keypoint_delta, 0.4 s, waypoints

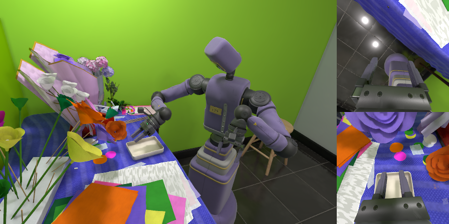R -118 566 782, -74 52 -43, -50 0 86, 27. L 271 528 644, -21 94 -27, -80 0 60, 68. Camera 649, 3 48 88, 100 -6 0

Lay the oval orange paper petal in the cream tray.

R386544450507514505508515505 L500501500
